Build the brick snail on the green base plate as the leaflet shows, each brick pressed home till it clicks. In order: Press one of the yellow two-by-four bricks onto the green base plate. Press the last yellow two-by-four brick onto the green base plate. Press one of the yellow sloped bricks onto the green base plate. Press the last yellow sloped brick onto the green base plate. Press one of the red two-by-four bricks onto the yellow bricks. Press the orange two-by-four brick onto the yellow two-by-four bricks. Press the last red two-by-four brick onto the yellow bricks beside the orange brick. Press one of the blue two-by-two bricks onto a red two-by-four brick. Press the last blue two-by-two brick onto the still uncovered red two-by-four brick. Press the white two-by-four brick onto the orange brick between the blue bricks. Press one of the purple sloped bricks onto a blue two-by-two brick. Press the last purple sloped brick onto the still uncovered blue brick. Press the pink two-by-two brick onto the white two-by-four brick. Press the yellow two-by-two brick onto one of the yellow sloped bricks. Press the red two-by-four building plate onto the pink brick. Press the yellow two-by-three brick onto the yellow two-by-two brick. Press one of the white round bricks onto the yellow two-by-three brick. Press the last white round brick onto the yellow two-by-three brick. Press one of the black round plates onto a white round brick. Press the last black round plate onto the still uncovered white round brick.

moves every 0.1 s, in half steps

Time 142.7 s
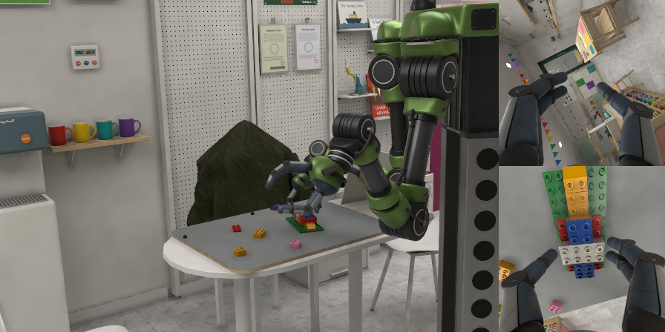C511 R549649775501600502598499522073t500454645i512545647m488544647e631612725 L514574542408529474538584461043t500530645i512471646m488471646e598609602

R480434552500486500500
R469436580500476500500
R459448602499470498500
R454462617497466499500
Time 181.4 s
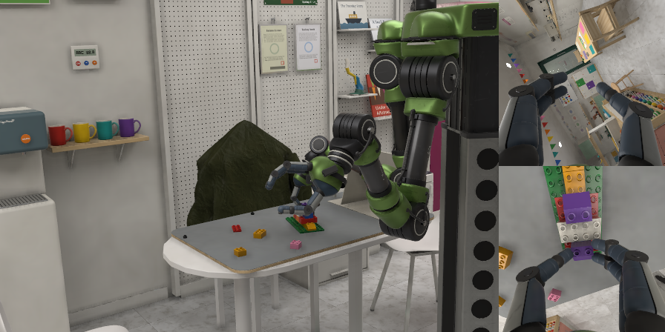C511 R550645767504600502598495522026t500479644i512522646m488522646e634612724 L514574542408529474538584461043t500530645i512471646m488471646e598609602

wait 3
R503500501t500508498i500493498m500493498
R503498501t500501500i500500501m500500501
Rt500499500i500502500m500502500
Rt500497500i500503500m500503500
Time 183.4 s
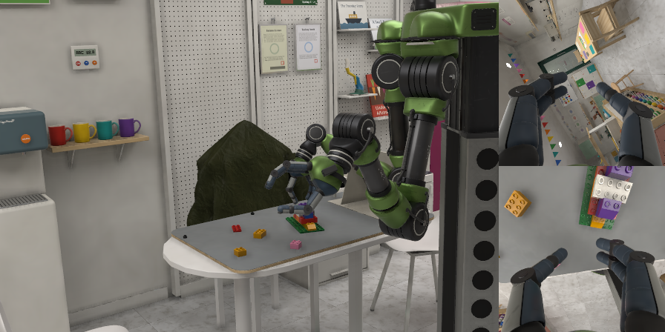C511 R544631746502600502586497551042t500470645i512529646m488529647e632613729 L514574542408529474538584461043t500530645i512471646m488471646e598609602

R467506384497452502500
R468518389497452502500
R470532392497454502500
R471552403496454500500
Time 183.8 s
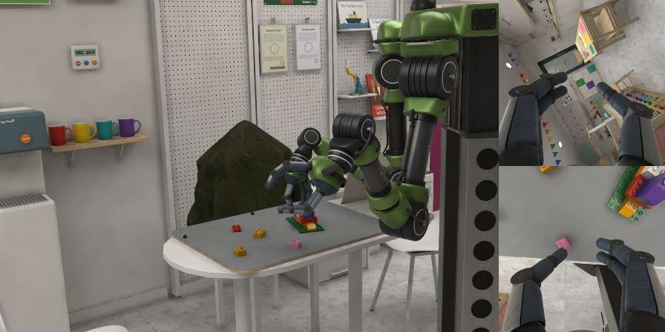C511 R538633728501600502569498572043t500469645i512529646m488529647e628613732 L514574542408529474538584461043t500530645i512471646m488471646e598609602

R477572416496452500500
R483586438496456500500
R491588461495460503500
R496570481497470502500
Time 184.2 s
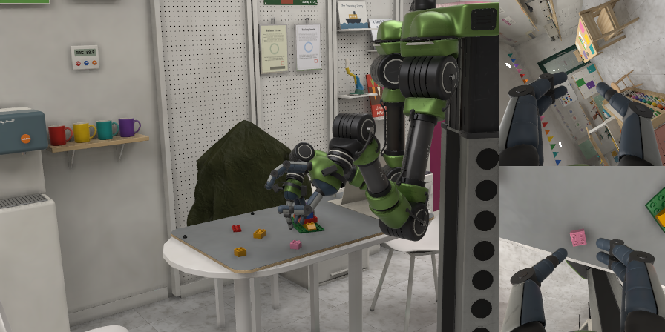C511 R535646716501600501549499587043t500469645i512529646m488529647e626613733 L514574542408529474538584461043t500530645i512471646m488471646e598609602

R500542493
hold
R500506500498498501500
hold
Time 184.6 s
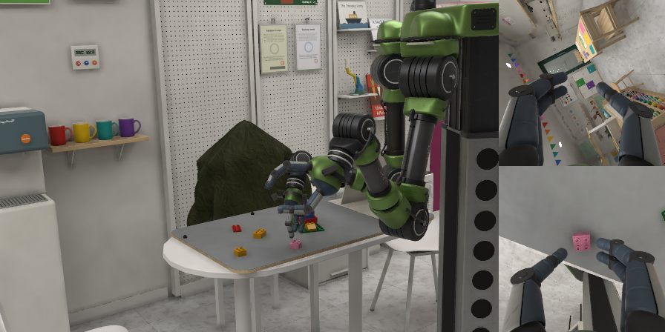C511 R535651715500600500542500591043t500469645i512529646m488529647e626613733 L514574542408529474538584461043t500530645i512471646m488471646e598609602

hold
R503526501
R504550500
R504556500
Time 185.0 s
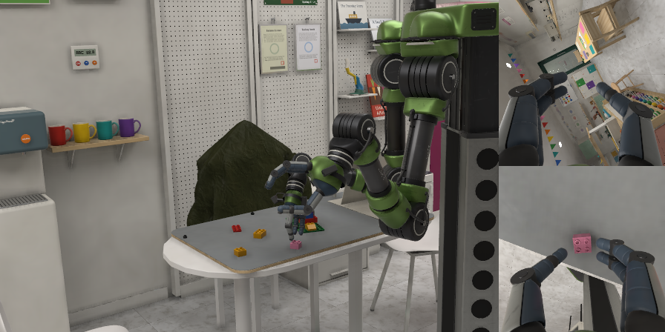C511 R535655715500600500543500591043t500469645i512529646m488529647e627613733 L514574542408529474538584461043t500530645i512471646m488471646e598609602

R503542501500502500500
R503524501
hold
hold
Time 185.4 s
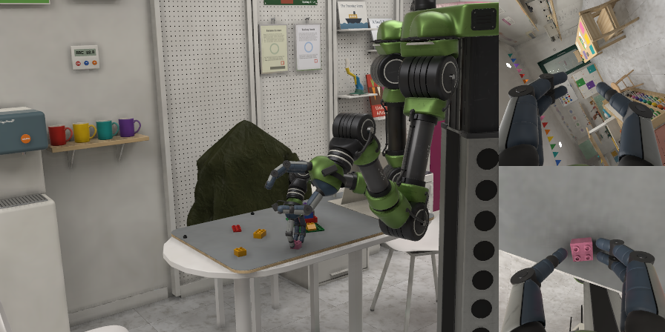C511 R535660714500600500543500590043t500469645i512529646m488529647e628613733 L514574542408529474538584461043t500530645i512471646m488471646e598609602

hold
hold
Rt500508500i500492500m500491500
Rt500511500i500489500m500488500
Rt500508500i500493500m500493500
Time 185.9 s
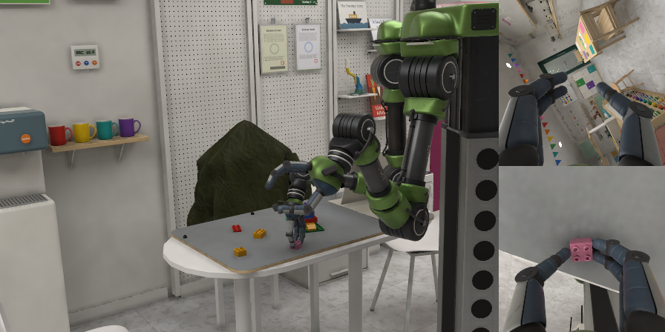C511 R535660714500600500543500590029t500476645i512522647m488522647e628613733 L514574542408529474538584461043t500530645i512471646m488471646e598609602

Rt500504499i500496499m500496499
Rt500510496i500493497m500492497
Rt500517493i500487495m500487495
R501484502
R502458503500504500500t500516494i500486496m500486495
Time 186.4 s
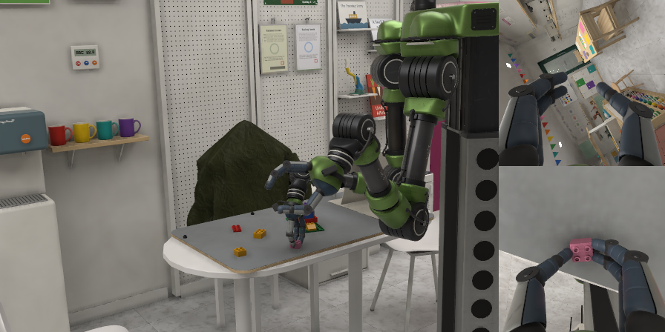C511 R535660714500600500543500590026t500478644i512522646m488521646e628613733 L514574542408529474538584461043t500530645i512471646m488471646e598609602

R504428514500512500500
R507404526500526500500
R512396547502536499500
R518400569502542499500
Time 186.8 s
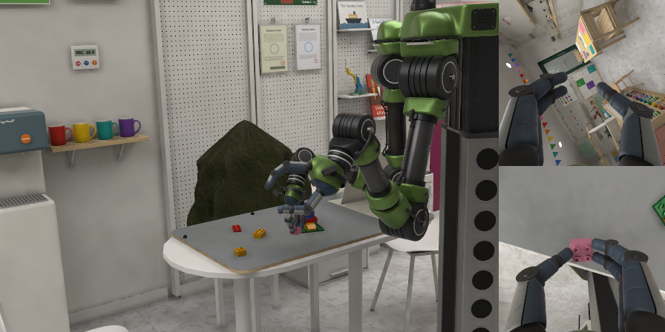C511 R535646718500600500553500585026t500478644i512522646m488521646e628613733 L514574542408529474538584461043t500530645i512471646m488471646e598609602

R523416589502546499500
R528436605502546499500
R531456617502546499500
R531474624503546498500
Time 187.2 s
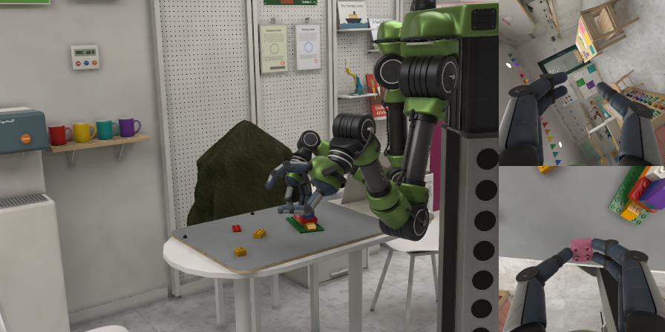C511 R539634734500600500573500568026t500478644i512522646m488521646e630613731 L514574542408529474538584461043t500530645i512471646m488471646e598609602

R533488627502546496500
R532496630502546496500
R532504630503546498500
R532508630503546498500
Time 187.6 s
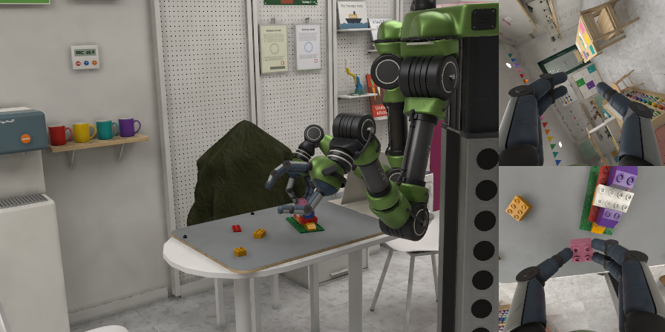C511 R544633754502600500588498547026t500478644i512522646m488521646e629613729 L514574542408529474538584461043t500530645i512471646m488471646e598609602

R530514620503544498500
R526520601503540498500
R520522572502530499500
R511516542
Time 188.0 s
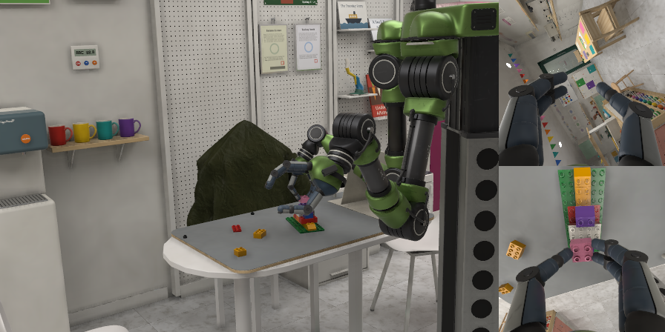C511 R548636772503600500597497526026t500478644i512522646m488521646e627613728 L514574542408529474538584461043t500530645i512471646m488471646e598609602

R507508519
R504502507502502499500
hold
hold
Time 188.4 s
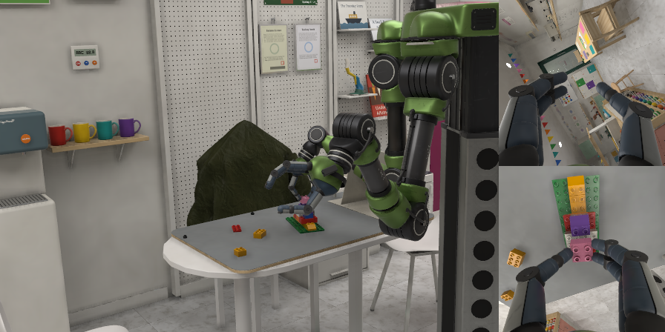C511 R549637774503600501597497523026t500478644i512522646m488521646e627613728 L514574542408529474538584461043t500530645i512471646m488471646e598609602

R500508504486498497500
R502514508474498495500
R502516508475498497500
R501514506
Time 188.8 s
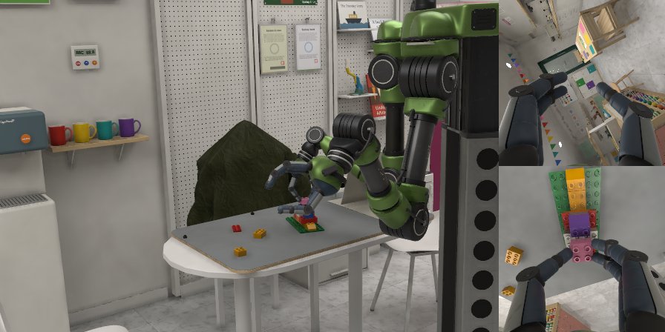C511 R549638774505599491597497524026t500478644i512522646m488521646e624613731 L514574542408529474538584461043t500530645i512471646m488471646e598609602

hold
R502504503
hold
R502500503503500501500
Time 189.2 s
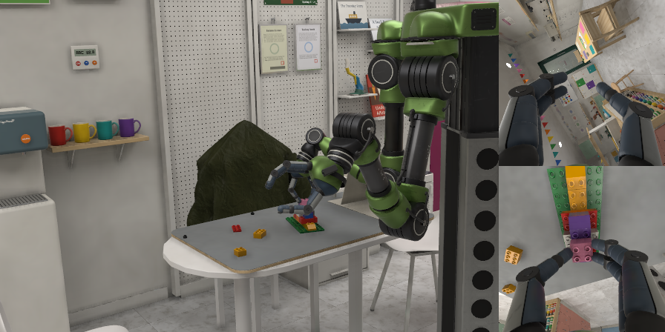C511 R549639775505599488597498524026t500478644i512522646m488521646e623613731 L514574542408529474538584461043t500530645i512471646m488471646e598609602

R501502502508500502500
R502502499515500502500
R502504496519500505500
R504502495521500504500
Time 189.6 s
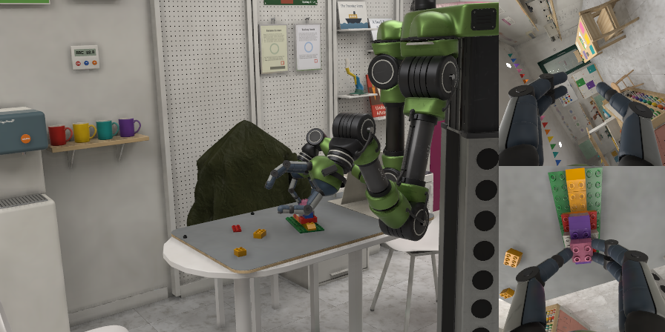C511 R549640775504600495597497524026t500478644i512522646m488521646e625613729 L514574543408529474538584461043t500530645i512471646m488471646e598609602

R502504496515500505500
R502502499
hold
hold
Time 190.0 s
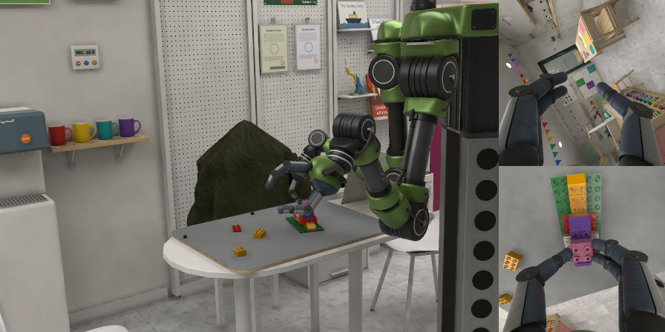C511 R549640774502600502597498524026t500478644i512522646m488521646e628613727 L514574542408529474538584461043t500530645i512471646m488471646e598609602

hold
R501508502502500499500
R501516502
R501518502
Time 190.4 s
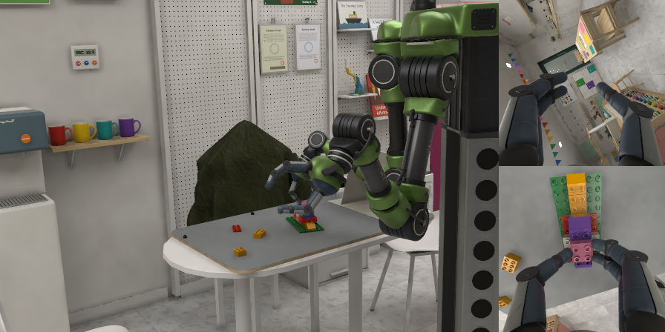C511 R549642775503600502597497524026t500478644i512522646m488521646e629613727 L514574542408529474538584461043t500530645i512471646m488471646e598609602

R501516502
R503516501
R503518501
R504522500
